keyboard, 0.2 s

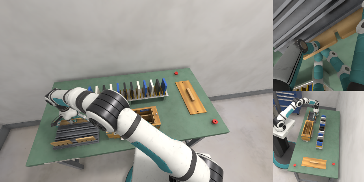R -399 749 350, 0 100 0, -16 0 99, 3, tips 0 -8 146, 104 -34 137, 6 8 147, -6 8 146, -106 -34 135. Base. Camera 826, 0 79 62, 100 0 0

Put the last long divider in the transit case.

> r25 x3 index -2 1 2 little 4 1 3
